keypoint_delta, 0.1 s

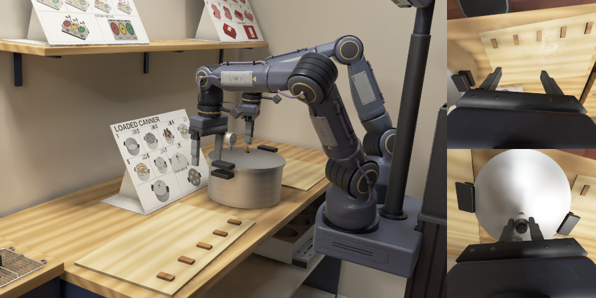R 115 396 1689, 0 100 0, -23 0 -97, 31. L -21 381 1343, 0 100 0, -63 0 -78, 84. Base. Camera 613, 2 25 97, 100 -7 0

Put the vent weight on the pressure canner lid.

R500512500498500489503500512 B500500500
